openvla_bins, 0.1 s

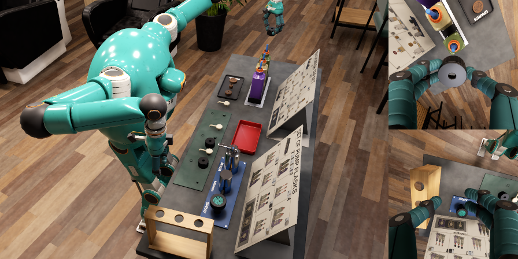R -108 113 1009, -1 73 68, 5 -68 73, 36, tips 0 -27 145, 12 26 147, -12 26 147. L 388 -500 1643, 1 75 66, -60 -53 60, 34, tips 0 26 145, 12 -24 146, -12 -26 146. Base. Camera 1866, 0 -73 -69

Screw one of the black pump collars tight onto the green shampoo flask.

128 128 128 128 128 128 73 128 128 128 128 128 128 128 128 128 128 133 133 128 126 128 38 128 128 128 128 128 128 128 128 128 128 128 128
